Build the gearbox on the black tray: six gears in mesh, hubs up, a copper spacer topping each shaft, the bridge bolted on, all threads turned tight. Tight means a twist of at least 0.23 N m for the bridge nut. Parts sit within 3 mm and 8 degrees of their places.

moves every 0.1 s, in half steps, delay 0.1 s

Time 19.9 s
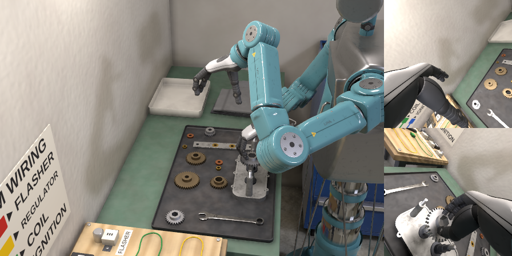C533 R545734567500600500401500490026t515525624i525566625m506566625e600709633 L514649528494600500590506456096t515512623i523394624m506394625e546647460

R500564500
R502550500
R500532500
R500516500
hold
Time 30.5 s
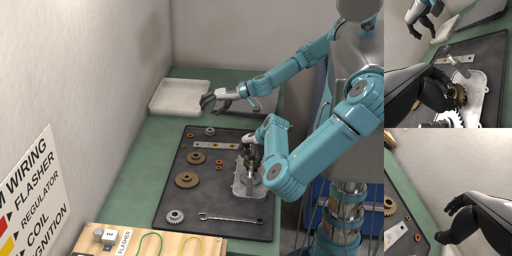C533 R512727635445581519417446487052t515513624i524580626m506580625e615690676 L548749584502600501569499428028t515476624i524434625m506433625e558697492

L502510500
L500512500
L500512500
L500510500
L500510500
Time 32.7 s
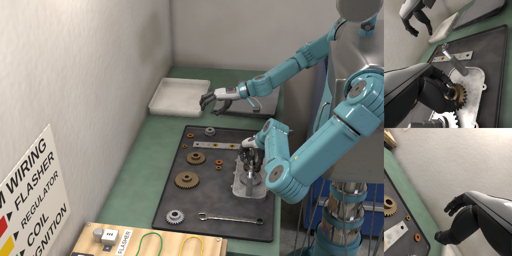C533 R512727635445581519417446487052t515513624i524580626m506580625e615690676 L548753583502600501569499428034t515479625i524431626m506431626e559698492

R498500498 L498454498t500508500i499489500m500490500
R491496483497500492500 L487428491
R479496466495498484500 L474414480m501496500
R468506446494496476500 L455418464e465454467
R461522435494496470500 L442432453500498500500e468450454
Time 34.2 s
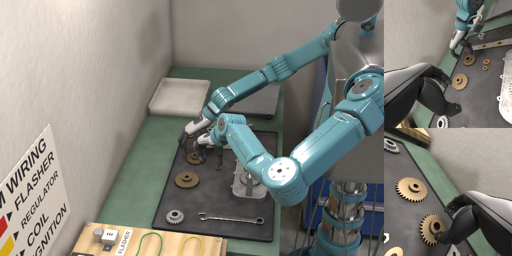C533 R496751604499600500401499484052t515513624i524580626m506580625e580690648 L504725547502600500571499429052t515487625i524420626m507420626e551673464

L423530436
L425540438
L427550442500498500500
L433560447
L448570458498498502500
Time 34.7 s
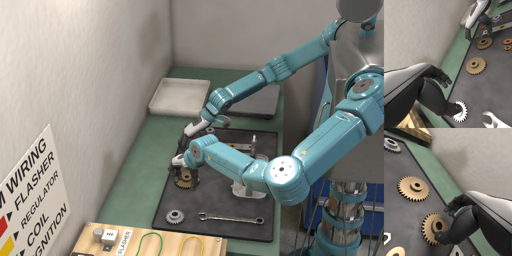C533 R496751604500600500401500484052t515513624i524580626m506580625e580690648 L485735531501600500572499430052t515487625i524420626m507420626e550673465

L463574467
L478564482
L489548493500498502500
L496526498
hold
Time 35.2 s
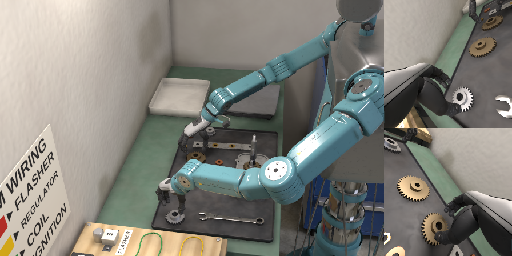C533 R496751604500600500401500484052t515513624i524580626m506580625e580690648 L477751526500600500573500431052t515487625i523420626m507420626e550679471

hold
hold
R500524502t500507500i500494500m500495500e498500496
R500544502500498500500t500512500i500489500m500489500
R500542502t500512500i500487500m500488500
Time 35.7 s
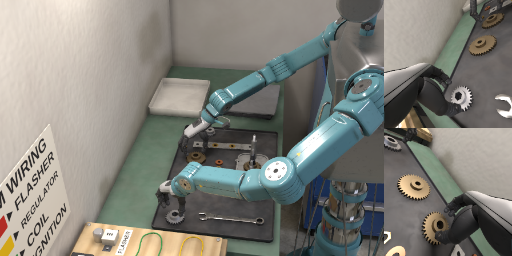C533 R496756605500600500401500484041t515519624i524574626m506575625e580691647 L477751525500600500573500432052t515487625i523420626m507420626e550679471

R502524500t500510500i500494500m500490500 L500500500
R500510500t500496500i500495500m500495500
Rt501504499i500496499m500499499
Rt502514496i499492497m500495497
Rt503526493i499489496m500491496
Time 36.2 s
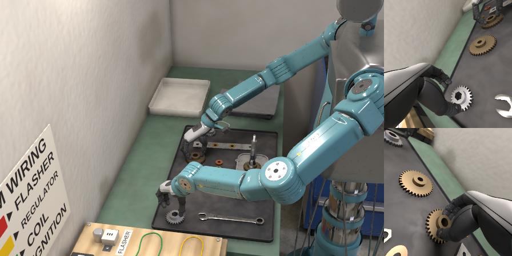C533 R496758605500600500401500483029t515522624i524566625m506566624e580691646 L478751525500600500573500432052t515487625i523420626m507420626e550679471

Rt503528492i498488497m500490497
Rm500490496
Rt503527492i498487496m500489496
hold
R502498502
R504482502
R512458497 L500500500
R523434488
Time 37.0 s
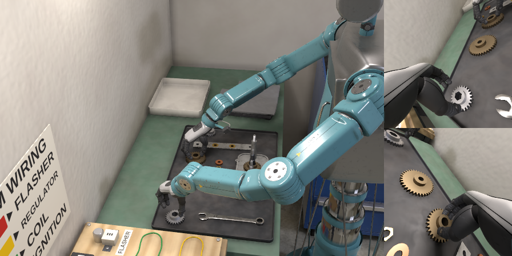C533 R497756605500600500401500484027t515524624i524566625m506566625e581691648 L477751525500600500573500432052t515487625i523420626m507420626e550679471

R548424478t503525492i498487496
R570424470
R585432463
R593442460t503524493i498488497m499490496e524504526
R597450458e522506520
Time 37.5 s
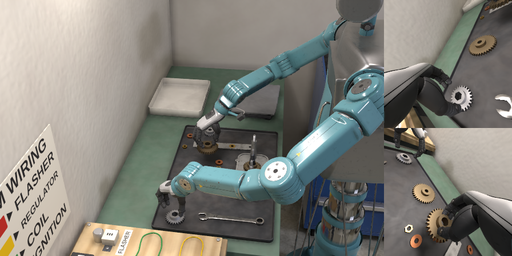C533 R513739598500600500401500484027t515524624i524566625m506566625e587691657 L477751526500600500573500432052t515487625i523420626m507420626e550679471

R599456458e519508510
R601462458t503523493e518514501
R599466458e518518495
R591476460t502522494m500491497e515520487
R577486466e511518485
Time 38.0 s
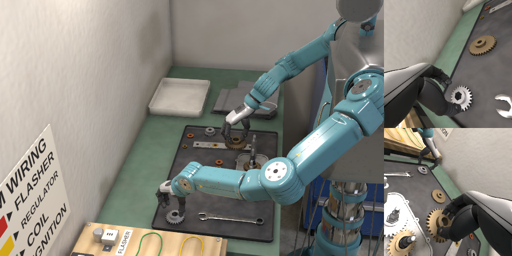C533 R538729588499600500401499484027t516524624i524566626m505566625e592695658 L478751525500600500573500432052t515487625i523420626m507420626e550679471

R554500476
R531510485
R513510493t502521494i498488496
hold
Rt501520495
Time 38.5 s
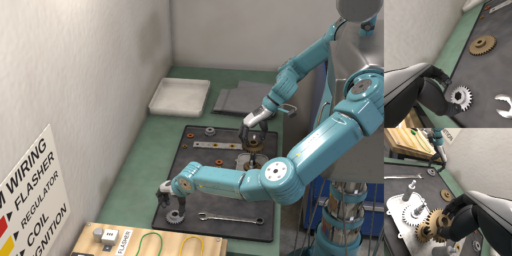C533 R548729583500600500401500484027t515524624i524566626m506566625e594698656 L478751526500600500573500432052t515487625i523420626m507420626e550679471

hold
Rt502521494
R498508500
R498524500500498500500
R500538502
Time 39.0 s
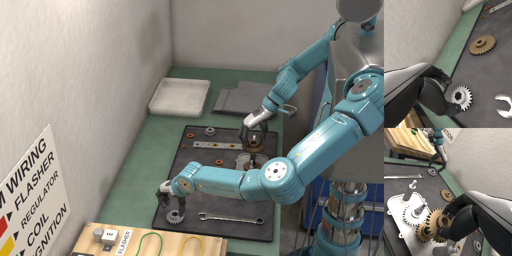C533 R548731583500600500401500483027t515524624i524566625m506566625e595698656 L477751525500600500573500432052t515487625i523420626m507420626e550679471

R500542502t502523493
R500538502500498502500
R500532500
R500522500500498500500
hold
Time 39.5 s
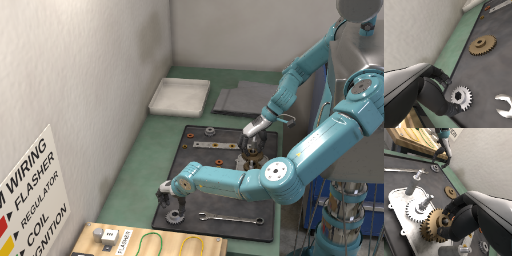C533 R548741583499600500402499482027t515524624i524566625m506566625e599700656 L477751525500600500573500432052t515487625i523420626m507420626e550679471

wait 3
R500498500
hold
R502502498500502502500
R502506498
R502508500
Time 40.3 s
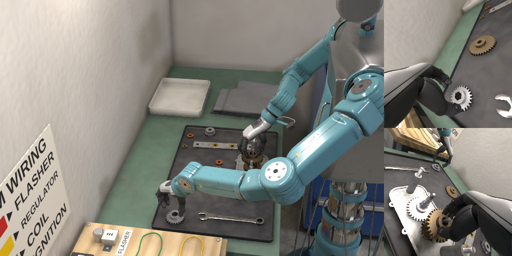C533 R548742583499600500402499482027t515524624i524566625m506566625e600701656 L477751526500600500573500432052t515487625i523420626m507420626e550679471

R498508500
R500510500
R500510500
R500510500
R500510500
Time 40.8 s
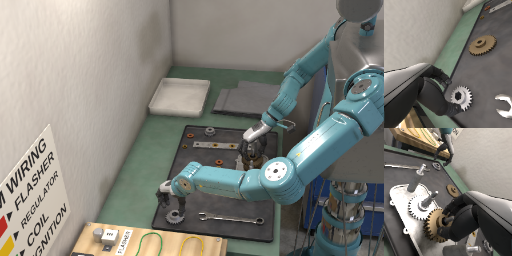C533 R548745583499600500402499482027t515524624i524566625m506566625e601701656 L477751525500600500573500432052t515487625i523420626m507420626e550679471

R500510500e496498500
R500510500
R500508500
hold
hold
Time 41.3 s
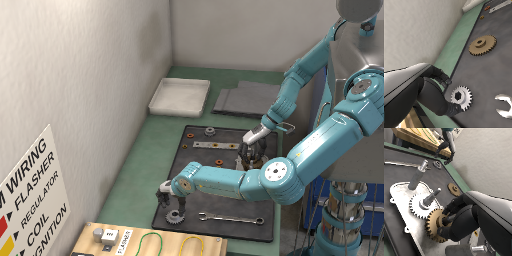C533 R548747583499600500402499482027t515524624i524566625m506566625e600701656 L478751526500600500573500432052t515487625i523420626m507420626e550679471

Rt502520495i498489497 L502524502t501497500i500501500m500502500
Rt501509498i499495499m500496499 L504544502t501492500i500507500m500507500
Rt500499500i500501500m500501500 L504542504t500487500i500512500m500513500
Ri500501500 L502524502t500488500i500513500m500513500
Rt500499500i500502500m500502500 L500510502t500496499i500503499m500502499
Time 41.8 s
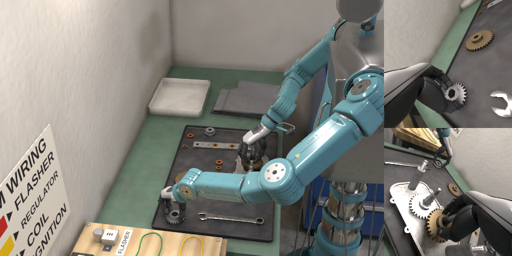C533 R548747583499600500402499482031t515522624i524568626m506568625e600701656 L478758526500600500573500432032t515478625i524431626m507432626e551682474

R500500500t500498500i500502500m500502500 Lt501488497i500504498m499503498
R500480500t500496500i500503500m500504500 Lt502478493i499509497m499507496
R496454504t500490500i500509500m500511500 L502508500t503473491i499511497m499510496
R488432519500506500500i500510500m501511500 Lt502476493
R477422538500510500500t500495500m501507500 Lt502476493i498513497m500510497
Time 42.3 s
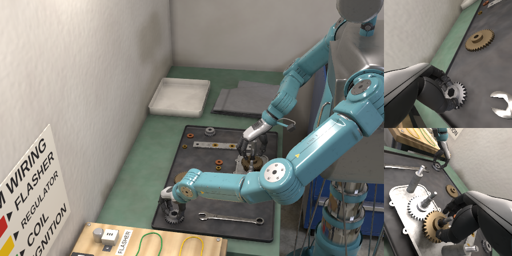C533 R547739585499600500401499484048t515514624i525577626m506578625e599699657 L478758526500600500573500432025t515473623i524432625m505433624e551682474

R465432561500512498500i499503500 Lm500511497
R454450578502514498500e492458549 L502506498i498514496
R451470588500514500500e502456552 L502496498
R449482590500514500500 L504482500
R447494593500514500500 L515458507500496500500t502479494i498512497m501509497e500476470
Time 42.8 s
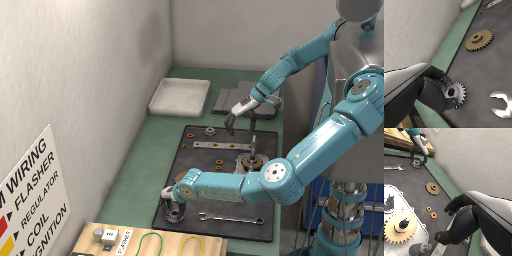C533 R536728604500600500400500495052t515513624i524580626m506580625e598690669 L478757526500600500573500432025t515473624i524432625m505434625e551682473

R447500593500512500500 L528440518500492500500t502484495i498510497m501507497
R450508594500512500500 L551434530500492500500t502482495i498511497m500508497
R449516592500514500500 L568438543500492500500t502480494i498512497m500509497
R451526590500514500500 L580444550502492500500t502478493i498513496m500509496
R451532588500514500500 L585452553502490498500
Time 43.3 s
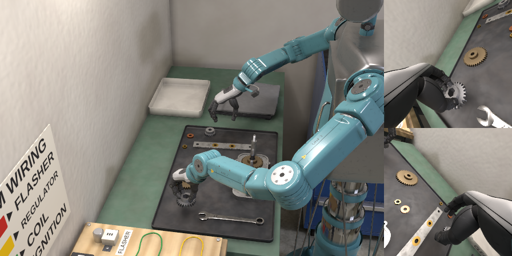C533 R523730628500600500400500507052t515513624i524580626m506580625e602683676 L492742534500600500577500437025t515473624i524432625m506434625e554677463

R455544584502512500500 L589460553500490498500t502479493
R456554578502512502500 L587462555500492500500
R465566563500514502500 L589468555500492500500
R474570548500514502500 L591470557502492498500
R486562527500510500500e493516485 L591472557502492498500
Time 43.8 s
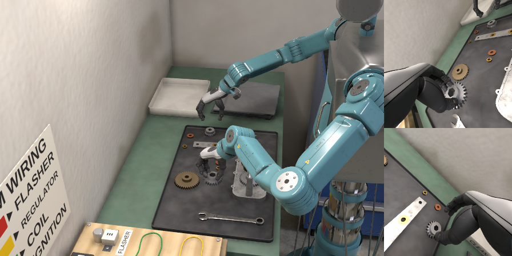C533 R512745647500600500402500519052t515513624i524580626m506580625e601686674 L515733549500600500582500443025t515473624i524433625m506434624e557682464

R493546513500508500500 L591474557500492498500
R498526502 L591478555500492500500e496532550
L591482555500492500500e497532558
L584486551500492500500
L572492544500492498500
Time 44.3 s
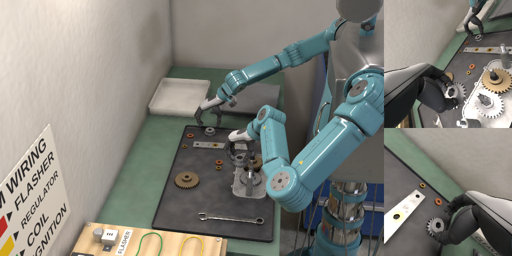C533 R511751648500600500403500522052t515513624i524580626m506580625e601687672 L538728563500600500587501450025t515473624i525433625m506434624e556691477

L549504530500494498500
L528512518500496500500
L513510507
R500500500
hold
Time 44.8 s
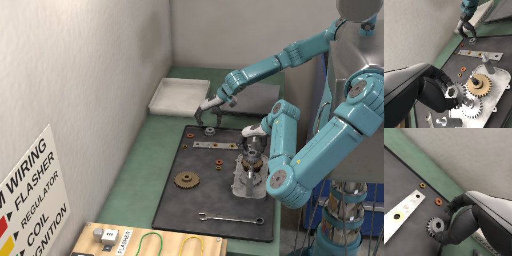C533 R511751648500600500403500522052t515513624i524580626m506580625e601687672 L545729567500600500588500453025t515473624i525433625m506434624e558695484

hold
L498500494500494498500
L497506490500490498500
L500520494
L500532498
L500538500
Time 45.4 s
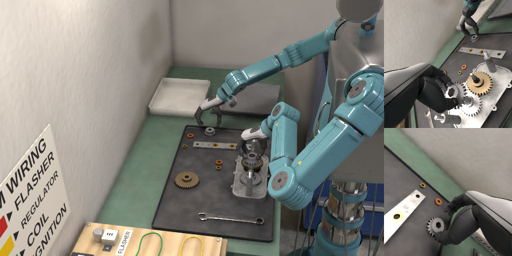C533 R511751648500600500403500522052t515513624i524580626m506580625e601687672 L545733566501600500590499457025t515473624i525433625m506434624e560697483

L500540500
L500534500e506504498
L502528500
L500514500
hold
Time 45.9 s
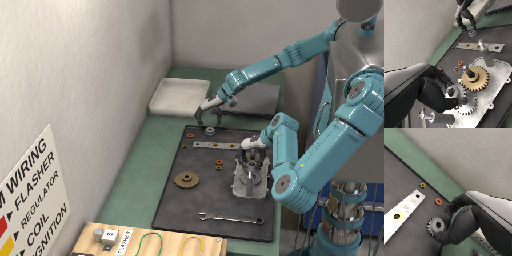C533 R511751648500600500403500522052t515513624i524580626m506580625e601687672 L545741566501600500590499457025t515473624i525433625m506434624e562698482

L500500500t503478493i497514496
hold
hold
hold
L500500500500498500500
L500502500
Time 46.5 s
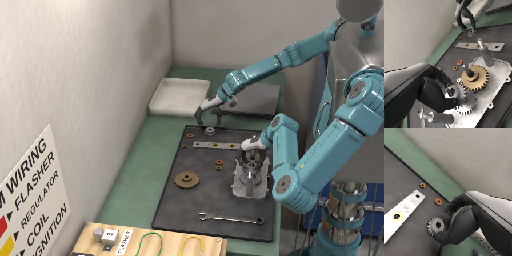C533 R511751648500600500403500522052t515513624i524580626m506580625e601687672 L545742566501600500590499457025t515473624i524432625m506434624e562698482

L500506500
L500510500
L500512500
L502512500
L502512500
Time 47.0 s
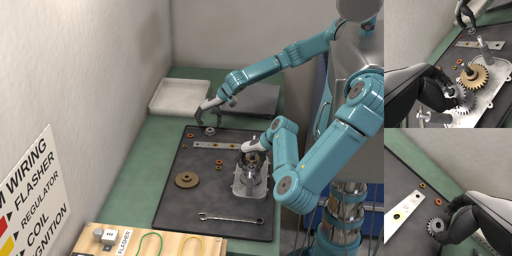C533 R511751648500600500403500522052t515513624i524580626m506580625e601687672 L545744566501600500591499458025t515473624i524432625m506434624e563699482

L502512500
L500512500
L500510500
L500510500
L500506500
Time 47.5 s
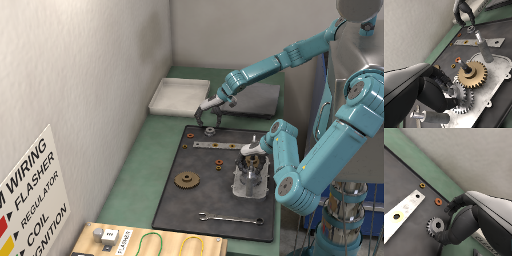C533 R511751648500600500403500522052t515513624i524580626m506580625e601687672 L545747566501600500591499458025t515473624i524432625m506434624e564700482

hold
L500502500
hold
Lt501477493
R500506500t501505500i500496500m500496500 Lt501485496i498509497m500506498
R500526500t501510500i500490500m500490500 Lt500496499i500502499m500501499
R502542498502502500500t500512500i500488500m500488500 Lt500501500i500499500m500499500
R502538498t500511500m500489500 Lt500502500i500499500m500499500
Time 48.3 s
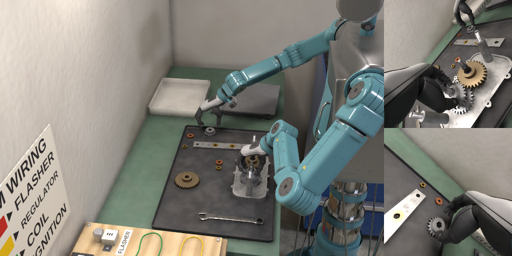C533 R512755648500600500403500523039t515519624i524573626m506574626e601689671 L545748566501600500591499458027t515474624i524432625m506433624e564700482

R500522500t500503500i500494500m500494500 Lt500502500i500498500m500498500
Rt501503499i500497499m500497499 Lt500502500i500497500m500497500
Rt501515496i499493498m500494497 L500494500t500507500i500492500m500492500
R502506500t502526492i499489496m499490496 L500472500498500500500t500510501i500486501m501488501
Rt502526492m499490496 L492448497i500490501m501491501e480484502
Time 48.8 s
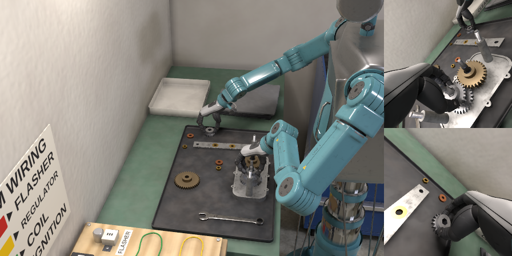C533 R511758648500600501403500523028t515523624i524567625m507567625e600690670 L545747566501600500591499458039t515480624i524425625m506427624e564699482

Rt503527491i498486496m499488496 L475432486500500502500t500505500i500497500e471470488
L454426472500500504500
L434434457499500508500
R502502500t503526492 L422448450499502512500
R502492500 L415460445501502516500
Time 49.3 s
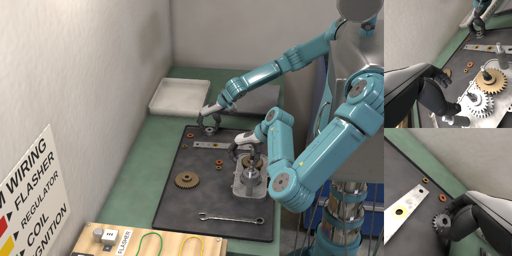C533 R511758648500600501403500523027t514525624i524567625m505567625e601690670 L535730559496600500590503457052t515486624i524420625m507420625e557690474

R503476494500496500500t503524493i498486496m500489496 L413468443502500520500
R507454481500492500500t503522493i498487496 L413476441500500528500
R513440463500488500500t503520494i498488497m501491497 L413482441501500532500e512468447
R523438440500486500500t503519495i498489497m501492497 L413488441503500536500e518472448
R532444421500486500500t502518495 L413494443503500538500
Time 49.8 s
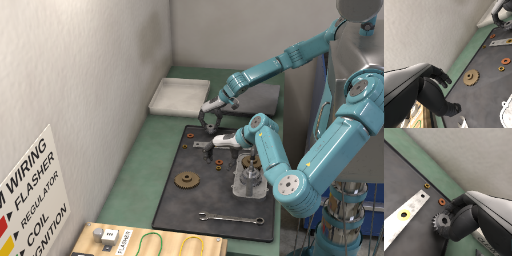C533 R514749643500600501401500517026t515526624i524567625m506566625e602688673 L511723544474597501587524457052t515487624i524420625m507420625e559681459

R535452413500486500500t502517495m500493497 L421506446501500540500
R537460411500486498500i498490497e489502491 L434514453501500538500
R537464409500486498500t502518495i498489497e485504487 L455524468501500532500
R537466407498486500500t502519495m500492497e482510479 L474526480502500524500
R538470405498486500500t502520494i498488496e480516472 L489516493501500514500
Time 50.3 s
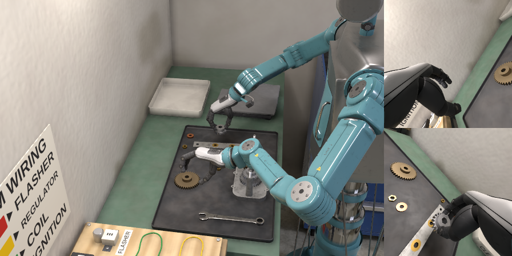C533 R523738620500600501400500504026t515525624i524567625m506566625e599689670 L493725533446584502575550457052t515487624i524420625m507420625e566683455

R537472407500486500500e475518466
R536474405500486498500i498488497e473520460 L500500500
R538476405500486498500t503521494e472520454
R538478403500486500500e472520448 L500500500
R538480405500486500500e471520444
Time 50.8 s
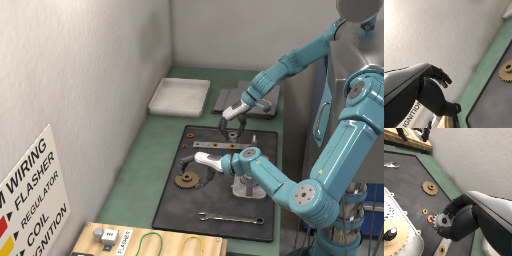C533 R533731595500600501400500492026t515525624i524566626m506566625e593694659 L492726532442581502573553457052t515487624i524420625m507420625e567684455

R538482405500486500500e471520438
R538486405498486500500t502519494e473518436
R535490413498486500500e477514438
R528496427500488498500e484512447
R520506452500490498500e491508467
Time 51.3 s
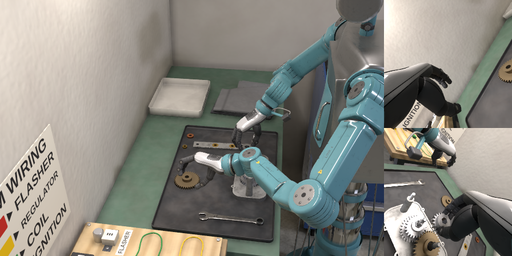C533 R543727571500600500402500480026t515525624i524566626m506566625e587698644 L492726532442582502573553457052t515487624i524420625m507420625e566684455

R512512473500494500500
hold
R502502498
R500500500
hold
hold
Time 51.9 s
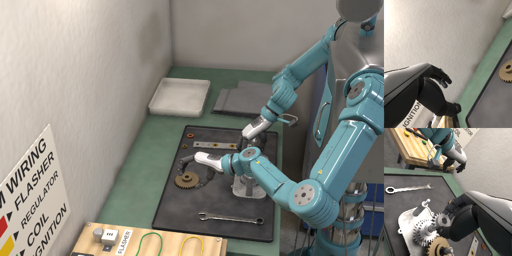C533 R545729566500600500403500476026t515525624i524566626m506566625e586699641 L492726532442582502573553457052t515487624i524420625m507420625e566684455

R500500504498504500500
R501504508496510500500
R500512506496508500500
R500522502498504500500t503518495i498489496m500493497
R500528500
R500530502
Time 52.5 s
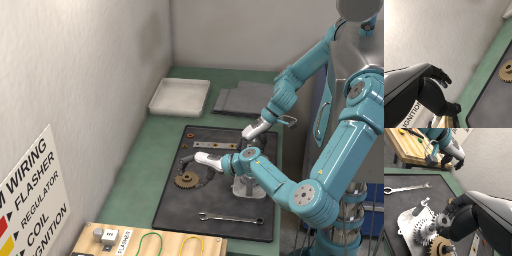C533 R545733567500600498402499481026t515525624i524566625m506566625e589701642 L492726532442582502573553457052t515487624i524420625m507420625e566684455

R500520500t502521494i498488496m500492497
R500508500t502523493i498487496m500491497
hold
hold
hold
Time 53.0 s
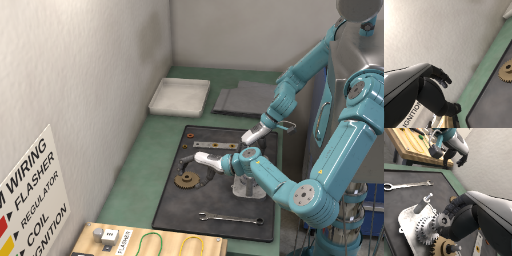C533 R545736567500600498402499481026t515525624i523566625m506566625e590702642 L492726532442582502573553457052t515487624i524420625m507420625e566684455

R500500500
R500504500502498500500
R500508500
R500508500
R500510500
R502512500
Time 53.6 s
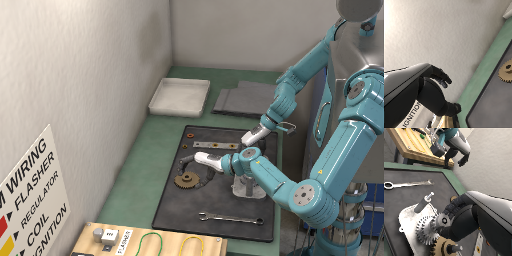C533 R545738567500600499402499480026t515525624i523566625m506566625e591702642 L492726532442582502573553457052t515487624i524420625m507420625e566684455

R502512500
R502512500
R500512500
R500512500
R500512500
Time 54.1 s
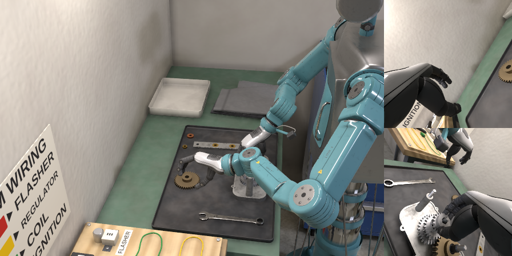C533 R545741567500600499402499480026t515525624i523566625m506566625e592703642 L492726532442582502573553457052t515487624i524420625m507420625e566684455

R500508500
hold
R500502500
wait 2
Rt502512497i499493498m500495498
Rt500501500i500499500m500499500
R500500500t500499500i500501500m500501500
Rt500499500i500502500m500502500
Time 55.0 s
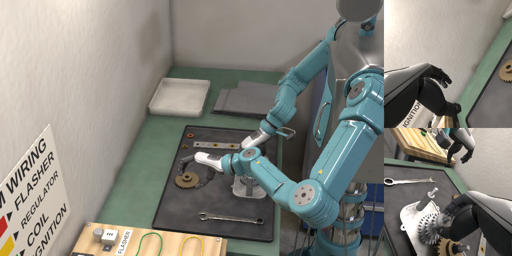C533 R545742567499600499402499480027t515524624i524567625m506566625e592703642 L492726532442582502573553457052t515487624i524420625m507420625e566684455

Rt500499500i500502500m500503500
R500496500t500498500i500503500m500503500 L500500502
R500478500t500493500i500509500m500509500 L496496520497502492500
R497456506500500502500t500493500i500510500m500509500e484486505 L492496545497506484500
R487446533503502510500i500507500e486478525 L490506571494508474500
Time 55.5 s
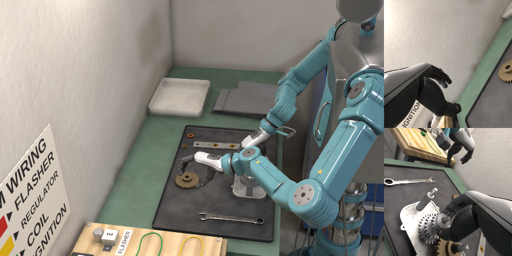C533 R545739567499600499402499480040t514519624i524574625m506573625e591702643 L492726535445583502574550456052t515487624i524420625m507420625e563684458

R473450564507504515500i500502500e494474549 L489520589493510468500
R465462587508504519500t501499500e507474566 L486532597493510466500
R461472593508504521500e518472573 L486540593493510468500
R460480598508506521500e524470572 L487546589495510468500
R460484598508506521500e530466570 L489552583497512466500
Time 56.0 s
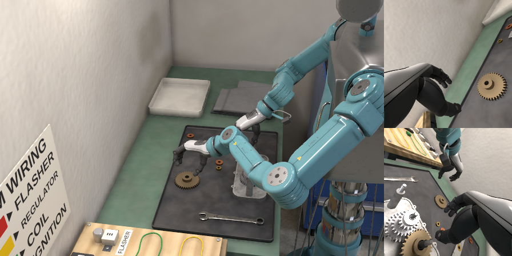C533 R537729586484599505403485483047t515516624i524578625m506578625e593695659 L489734557470595500581526447052t515487624i524420625m507420625e549684479

R460486598508504521500 L488562573497512466500
R460488600508504521500 L489564559497512468500
R460492600508504521500 L493558537498510472500
R460494598508504521500 L495544516498506480500
R460494598508504521500 L496526504501502488500
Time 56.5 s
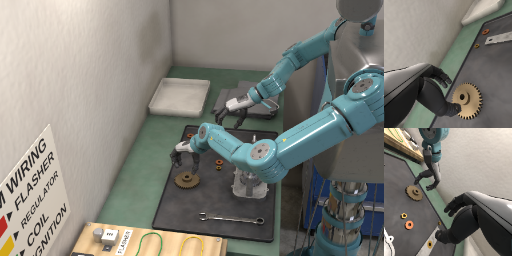C533 R525725612466593512407468485047t515516624i524578625m506578625e603686675 L488749573497600499579502439052t515487624i524420625m507420625e544682499

R460498598508504521500e533468539
R461502593508504521500
R467504583506504522500
R475510562505504518500
R483512541505504514500
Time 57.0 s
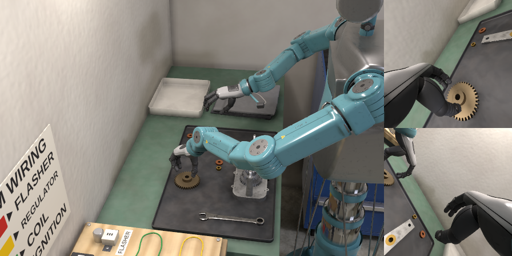C533 R515725636450584519414452486047t515516624i524578625m506578625e611681682 L487751573501600500579499438052t515487624i524420625m507420625e544682499

R492510521503502508500
hold
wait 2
Rt500499501i500502501
Rt500493501i498508501m499491497
Rt500484501i495514501m499475480
